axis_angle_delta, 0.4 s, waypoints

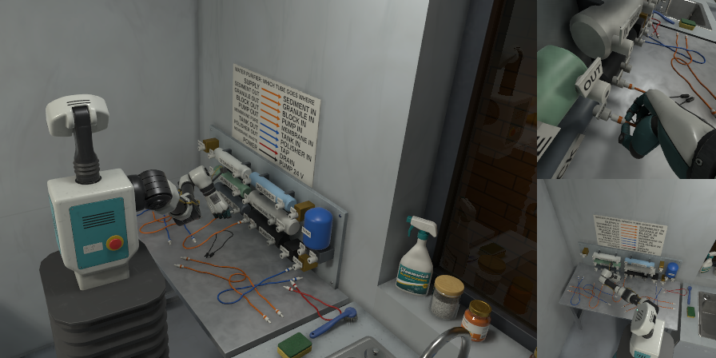R 409 -617 879, 22 -39 -90, -98 -7 -21, 0, tips 18 36 106, 19 53 108, 7 45 63, -10 43 56, -22 42 51. Base. Camera -1266 177 1970, 77 -46 -44, -49 -87 5

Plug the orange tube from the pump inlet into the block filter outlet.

position: 0.5 -1.1 0.4; rotation: -0.94 -0.30 0.19 0.3; thumb: 0.1 1.2 -0.7; index: 0.2 -1.1 -0.7; middle: 0.0 0.0 0.1; ring: 0.0 0.0 0.0; little: 0.1 -0.1 0.0
base: 0.0 0.0 0.0
